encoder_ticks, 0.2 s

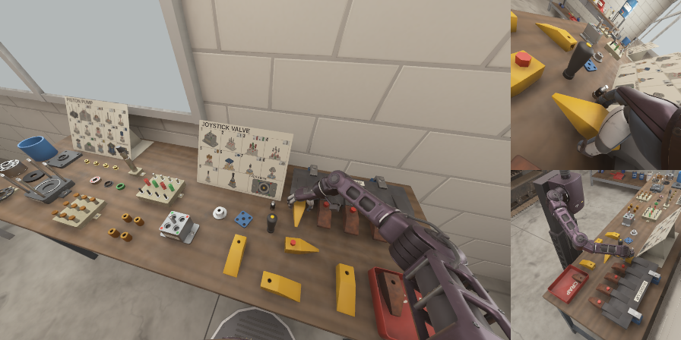R joints 60 26 -75 59 103 -60 -71, 539 -62 51, -1 1 -100, 1 100 1, 59, tips 13 3 104, 20 75 105, 5 75 105, -8 34 54, -18 33 48. Torso joints 788. Base. Camera 130 18 651, 68 17 -71, 25 -97 0
2726,2344,1194,2720,3217,1365,1238,59,13,3,104,20,75,105,5,75,105,-8,34,54,-18,33,48,788,0,0,2048

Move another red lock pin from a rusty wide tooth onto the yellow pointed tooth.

2725,2344,1194,2720,3217,1365,1238,59,13,4,104,20,75,106,6,75,106,-8,34,55,-17,33,50,788,0,0,2048
